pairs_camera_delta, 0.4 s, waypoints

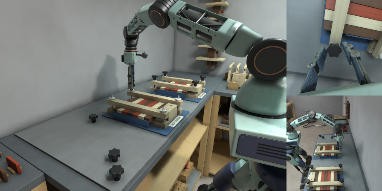R -68 -66 1035, 0 95 31, -12 31 -94, 50. Base. Camera 401, 0 -95 -32

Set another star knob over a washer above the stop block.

position x=+0 y=+0 z=+0 rotation rx=+0.2 ry=-44.8 rz=-15.2 | base forward=+0 left=+0 turn_left=+0.0
